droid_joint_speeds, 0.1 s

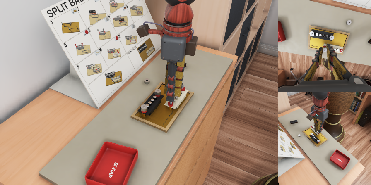R joints -20 28 32 83 0 37 -162, 598 210 863, -1 0 -100, 4 -100 0, 15. Torso joints 245. Camera 481 785 1335, 26 -73 -63, -94 -34 0

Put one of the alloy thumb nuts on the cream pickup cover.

[0.01, 0.07, 0.02, -0.04, 0.00, -0.05, -0.01, 0.93, 0.000]
